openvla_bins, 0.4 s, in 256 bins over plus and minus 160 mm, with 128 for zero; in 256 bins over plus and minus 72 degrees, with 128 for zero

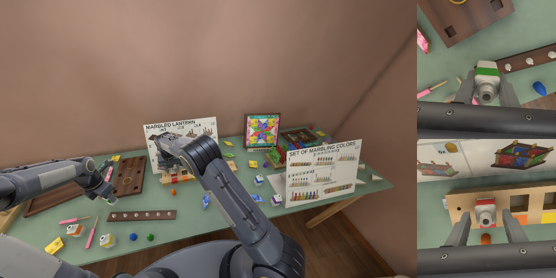R -198 173 777, 0 74 67, 98 -14 15, 47. L -440 261 617, -1 74 67, 94 24 -25, 31. Base. Camera 734, 0 -74 -67

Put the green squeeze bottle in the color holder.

157 101 100 128 134 133 110 190 102 142 128 140 138 62 128 128 128
